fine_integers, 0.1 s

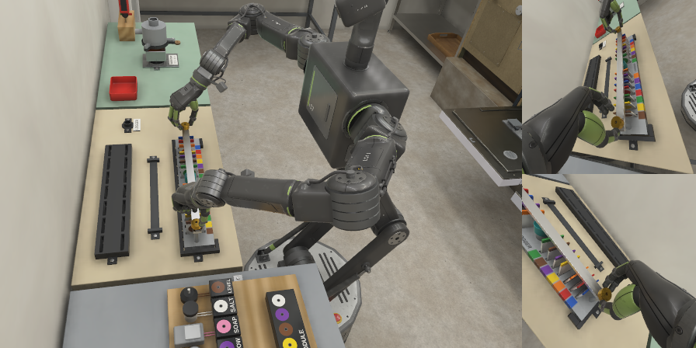R 442 -254 101, 1 -1 -100, 96 27 1, 23, tips 15 26 124, 24 64 125, 7 63 125, -10 43 56, -22 42 51. L 476 171 122, 0 0 -100, -34 94 0, 35, tips 15 -22 124, 24 -71 125, 6 -72 125, -9 -40 66, -21 -39 60. Base. Camera 594 897 947, -27 -69 -67, -96 28 9
44220,-25439,10074,18932,24895,-38,2265,1503,2594,12441,2384,6411,12499,652,6308,12547,-1026,4292,5551,-2201,4166,5095,47619,17122,12248,-5448,30927,-48,3462,1508,-2198,12419,2359,-7131,12511,596,-7189,12490,-949,-4047,6586,-2098,-3900,5989,0,0,0

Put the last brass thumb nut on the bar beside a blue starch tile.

44024,-25535,10258,18858,25023,73,3087,1503,2094,12441,2384,6911,12499,652,6808,12547,-1040,4319,5511,-2129,4076,5158,47647,17196,11442,-5449,30928,-52,3448,1519,-2171,12423,2376,-7186,12513,594,-7184,12494,-949,-4039,6579,-2145,-3897,6018,1,4,1
